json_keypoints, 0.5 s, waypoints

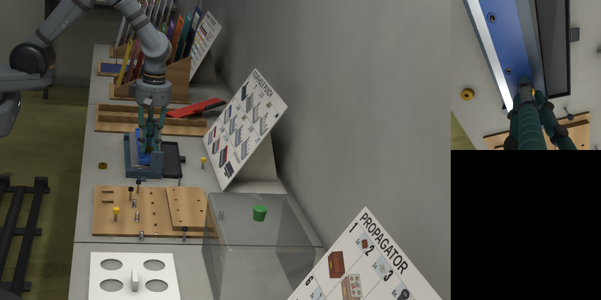R 537 0 62, 0 0 -100, 87 50 0, 27. Base. Camera 394 -1759 742, 19 92 -35, 98 -16 12
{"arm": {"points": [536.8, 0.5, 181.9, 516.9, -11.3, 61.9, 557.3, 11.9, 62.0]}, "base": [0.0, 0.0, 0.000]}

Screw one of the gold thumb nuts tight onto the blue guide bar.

{"arm": {"points": [536.9, 0.8, 181.7, 521.5, 9.8, 61.7, 552.1, -8.2, 61.7]}}
